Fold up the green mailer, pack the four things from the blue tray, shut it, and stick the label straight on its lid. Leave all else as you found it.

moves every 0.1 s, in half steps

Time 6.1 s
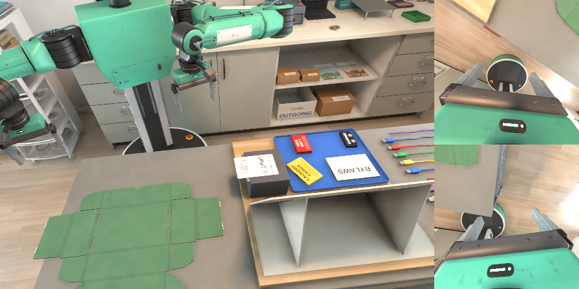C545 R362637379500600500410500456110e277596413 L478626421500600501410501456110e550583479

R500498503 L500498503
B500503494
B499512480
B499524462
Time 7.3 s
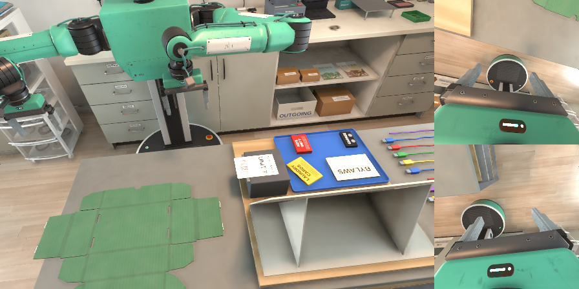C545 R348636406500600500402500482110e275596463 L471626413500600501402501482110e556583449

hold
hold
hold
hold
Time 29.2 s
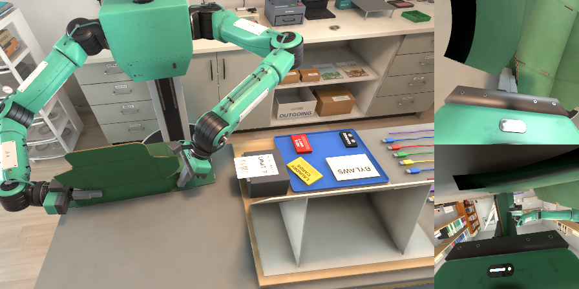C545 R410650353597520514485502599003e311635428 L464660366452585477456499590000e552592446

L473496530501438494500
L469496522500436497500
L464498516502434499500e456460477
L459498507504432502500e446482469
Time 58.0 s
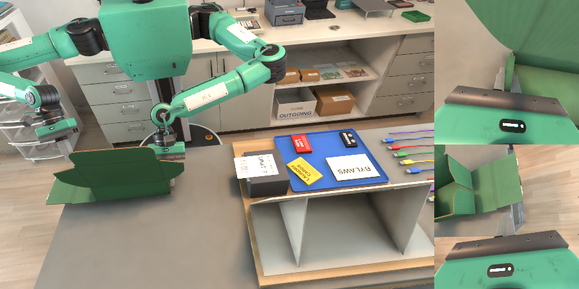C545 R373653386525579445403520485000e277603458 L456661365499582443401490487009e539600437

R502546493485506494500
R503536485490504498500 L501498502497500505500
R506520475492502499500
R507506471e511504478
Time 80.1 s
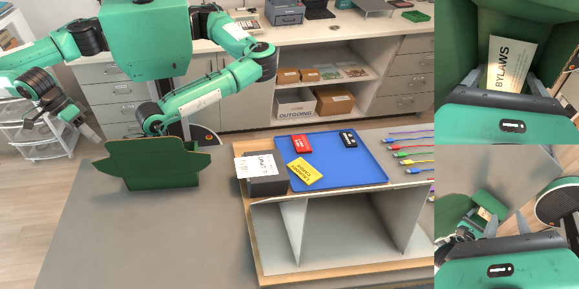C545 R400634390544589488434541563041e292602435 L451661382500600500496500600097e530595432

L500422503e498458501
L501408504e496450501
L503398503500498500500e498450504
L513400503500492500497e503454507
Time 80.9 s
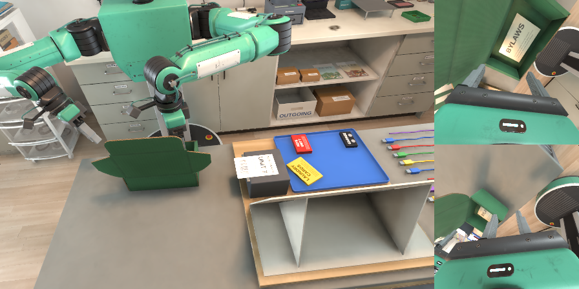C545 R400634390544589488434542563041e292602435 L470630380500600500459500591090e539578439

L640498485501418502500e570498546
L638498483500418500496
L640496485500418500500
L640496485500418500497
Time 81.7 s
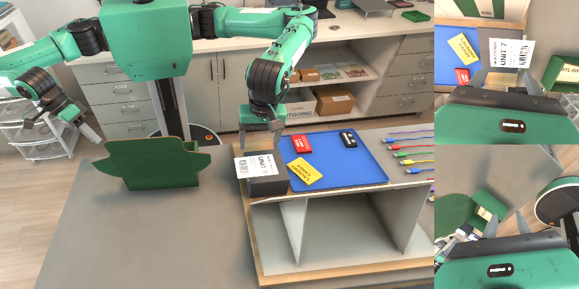C545 R400634390544589488434541563041e292602435 L524630373499600500400499503080e563579458

L639500488500420500500
L635508492500426500500
L619528504502446499500
L598546516500468497500e522522524
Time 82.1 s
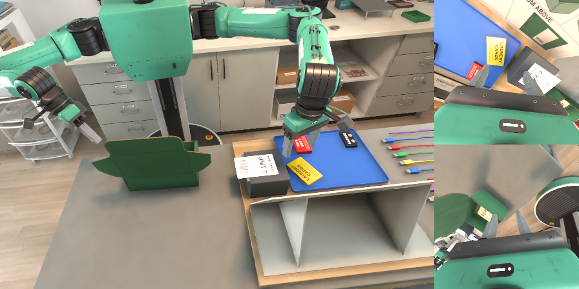C545 R400634390544589488434541563041e292602435 L554633371499600501413500452077e568582463

L569550522499484498500e520520522
L545540520
L520522512
hold
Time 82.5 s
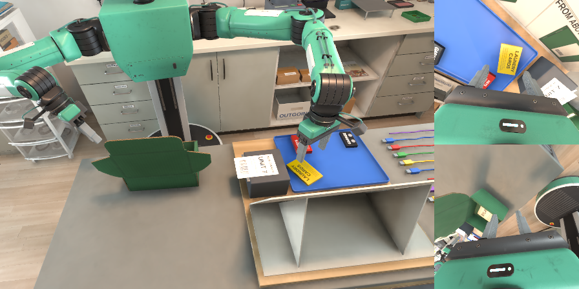C545 R400634390544589488434541563041e292602435 L562641374500600500415500448077e572585468

hold
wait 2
L500498503
hold
L497498503
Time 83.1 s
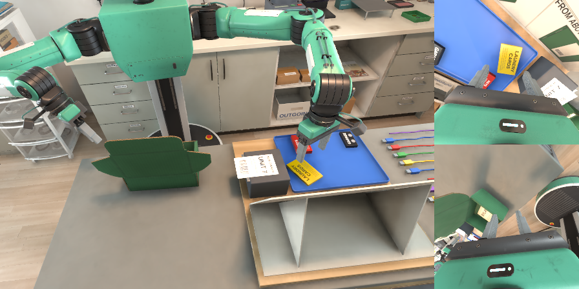C545 R400634390544589488434541563041e292602435 L562641374500600500415500448077e572585468

hold
hold
hold
L498520501500500500497
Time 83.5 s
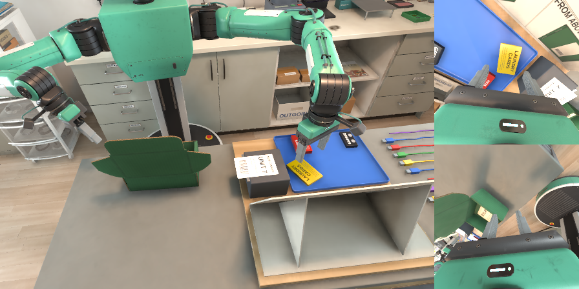C545 R400634390544589488434541563041e292602435 L562641374500600500415500448077e572585468

L497542503
L497558503500502500500
L497560503
L497552503
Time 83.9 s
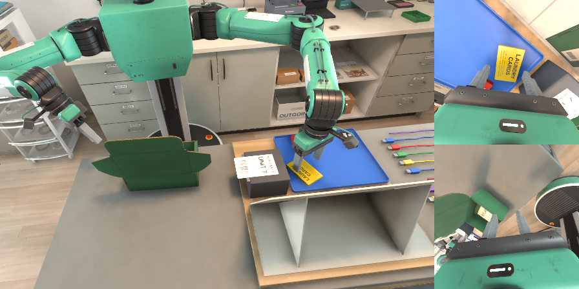C545 R400634390544589488434541563041e292602435 L561653374500600500414500449074e572590467

L498540501e495514491
L498530501e494506489
L500524503e495506491
L500512503e497508497
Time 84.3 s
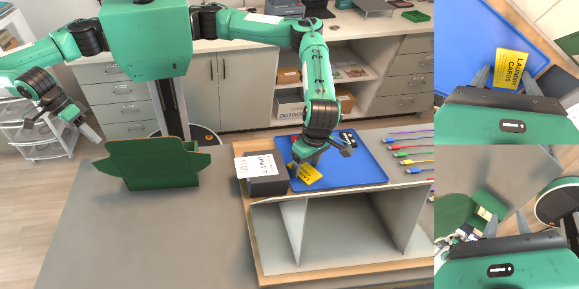C545 R400634390544589488434541563041e292602435 L561660374500600500414500449074e572592467

hold
hold
L498498501500500500496
hold
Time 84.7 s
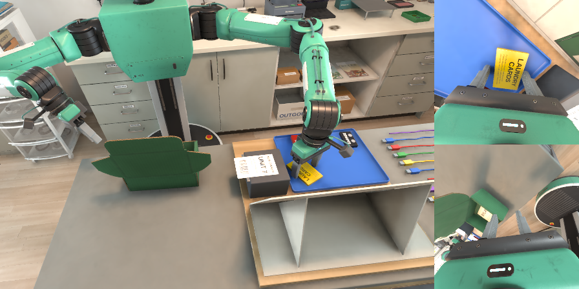C545 R400634390544589488434541563041e292602435 L561660374500600500414500449070e572592467

L498498501500500500496
L501498502500500500496
hold
L500498503500500500496
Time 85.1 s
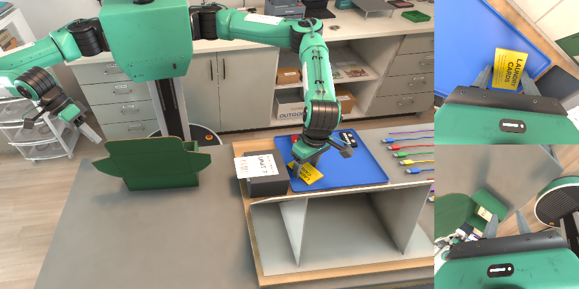C545 R400634390544589488434541563041e292602435 L561660374500600500414500449062e572592467

hold
L498498501500500500496
hold
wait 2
L500498503499500498496
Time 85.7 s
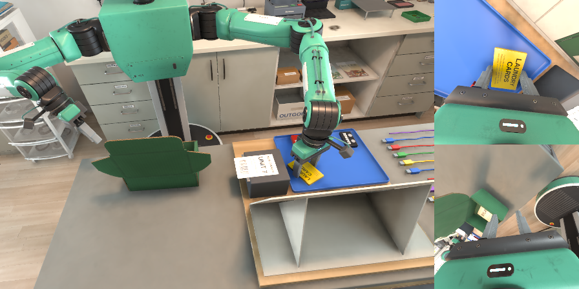C545 R400634390544589488434541563041e292602435 L561660374500600500414500449061e572592467

hold
hold
L500498503500500500505
L498494501
L498474501
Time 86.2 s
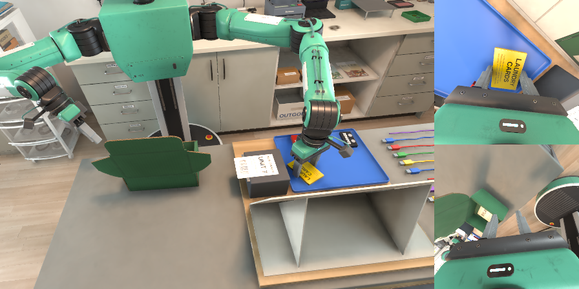C545 R400634390544589488434541563041e292602435 L561660374500600500414500449061e572592467

L498448501
L500418503
L494400505500504500500
L471390505500516500500e492458496
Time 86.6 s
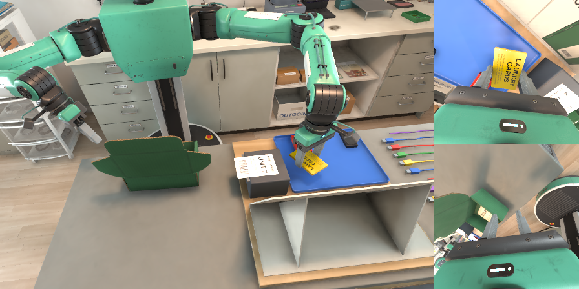C545 R400634390544589488434541563041e292602435 L561645374500600500414500449061e572587468

L441400509500532500500e488456492
L402430512500556500500e486466489
L373466518500574500500e482486478
L357488518500582500500e477492472
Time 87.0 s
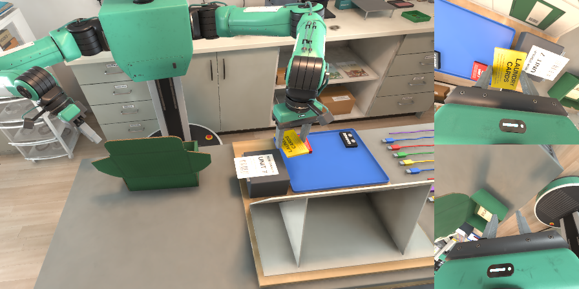C545 R400634390544589488434541563041e292602435 L543630377500600499401500483061e570580466

L357496518500582500500e472494466
L356498519500582500500e465496456
L356498519500582500500e458498451
L356498519500582500500e452500447
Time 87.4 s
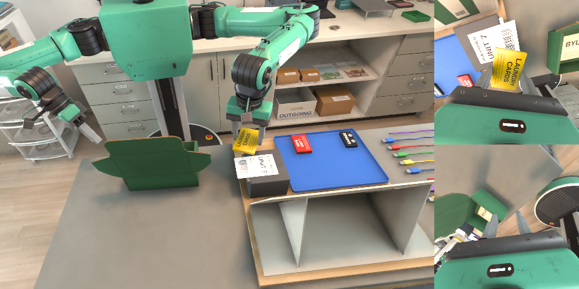C545 R400634390544589488434541563041e292602435 L513630380500600499409501541061e564579459

L356498519501584502500e444498443
L356498519501584502500e437498441
L357500518500582500500e432502442
L357500518500582500500e423502439
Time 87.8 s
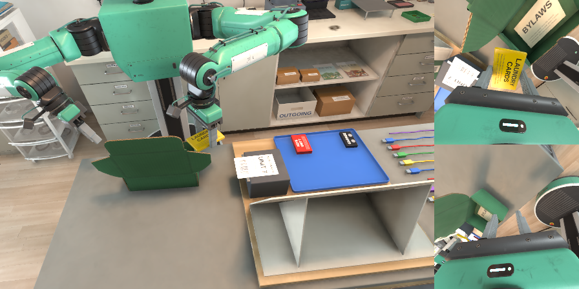C545 R400634390544589488434541563041e292602435 L487630383500600500442500582061e551578447

L362502517500578500500e417502441
L377518510498562501500e419508447
L398536500498544501500
L430546493498522501500
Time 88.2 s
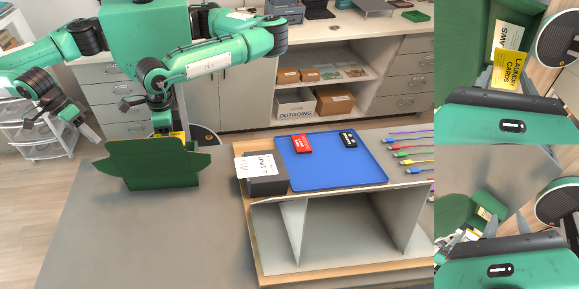C545 R400634390544589488434541563041e292602435 L457634385501600500492500600061e535579436

L458542490
L482524494
hold
L501498502500500500500
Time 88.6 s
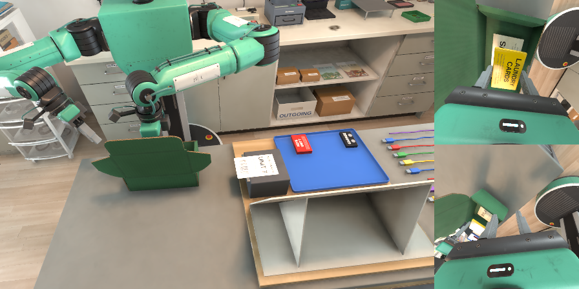C545 R400634390544589488434541563041e292602435 L451640384500600500495500600061e530583434

hold
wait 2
L503498503
hold
L504498502
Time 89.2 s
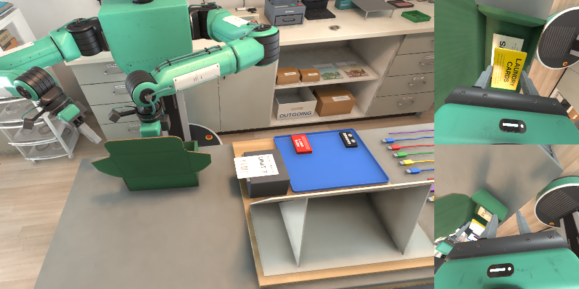C545 R400634390544589488434541563041e292602435 L451640384500600500495500600061e530583433

L504498502
hold
hold
L502518506
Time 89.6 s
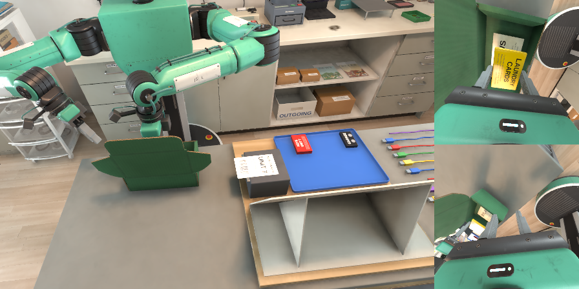C545 R400634390544589488434541563041e292602435 L451640384500600500495500600061e530583434

L501538507
L501554507
L501558504
L503556503e496530495
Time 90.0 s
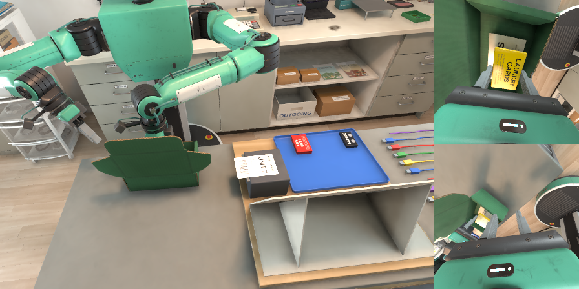C545 R400634390544589488434541563041e292602435 L451652384500600500495500600061e531589433

L501552502e497526497
L501540502e495516497
L500528503e495518497
L501520502e500512500
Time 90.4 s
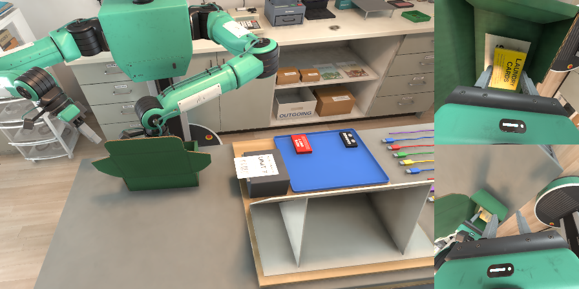C545 R400634390544589488434541563041e292602435 L451660384500600500495500600061e531593433

L501516502e500510500
L501510502
L501502502500500500510
L501498502500500500508
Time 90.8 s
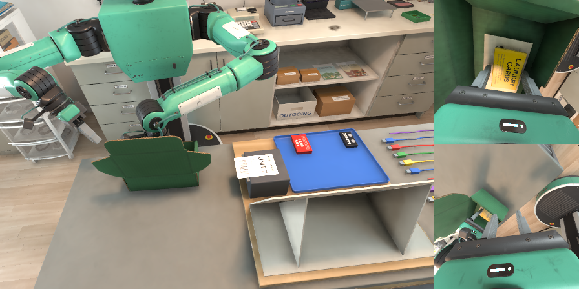C545 R400634390544589488434541563041e292602435 L451662384500600500495500600071e530594433

L503498503
hold
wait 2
L500494503
L500472503
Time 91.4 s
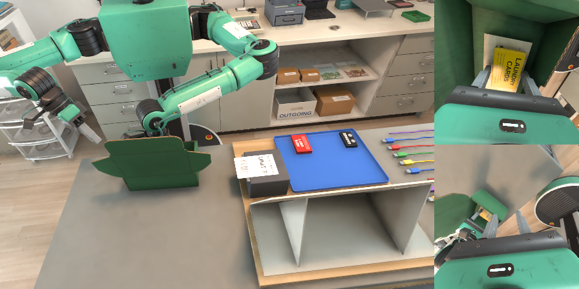C545 R400634390544589488434541563041e292602435 L451662384500600500495500600069e531594433

L501444502
L501418502
L504402505500498500500
L512392506500494500500e509446511
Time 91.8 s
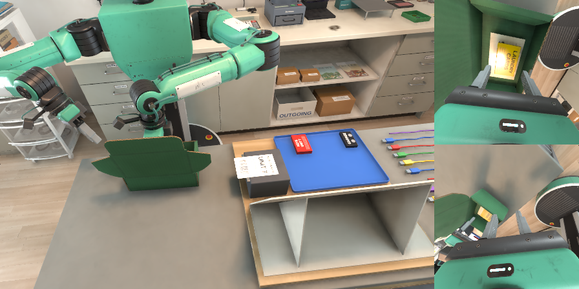C545 R400634390544589488434541563041e292602435 L452644385500600500494500600069e531587433

L531394506500488500500e519444518
L576422511500468500500e553460534
L622454517500448500500e591482555
L653480521501436502500e609496571
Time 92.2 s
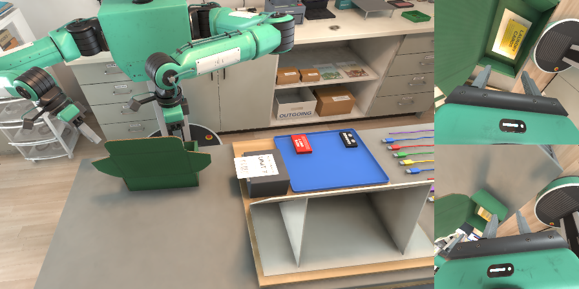C545 R400634390545589488434542563041e292602435 L470630387500600499468501595069e542578441

L660492523501432502500e604500578
L658498524500432500500e598506583
L655498524500432500500e589508585
L657498522502432499500e578510584
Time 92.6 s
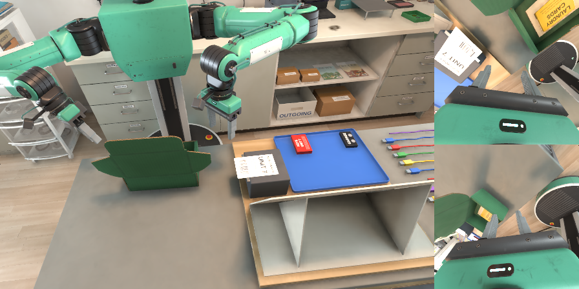C545 R400634390544589488434542563041e292601435 L498630390499600499431500573069e563579458

L658498521502432499500e568510584
L658498521500432500500e559510583
L658498524500432500500e551512579
L655498524500434500500e543512576
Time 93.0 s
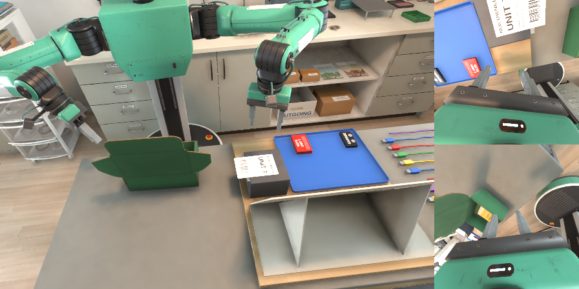C545 R400634390544589488434541563041e292601435 L531630394499600500405500531069e577581477

L649506526502438499500e534516565
L631526528502452499500e528520557
L608544529500470500500e524526552
L577550528499486498500e518524542
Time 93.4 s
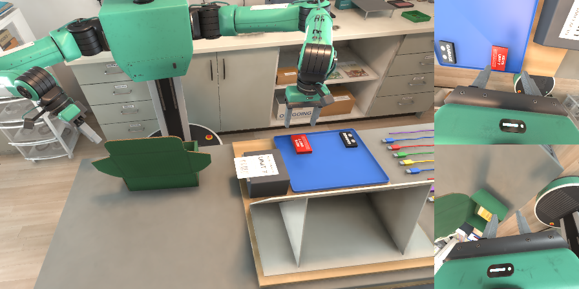C545 R400634390544589488434541563041e292602435 L559635400499600500400499496069e584585490

L550544524e511518527
L521524514
L507508505
hold
hold
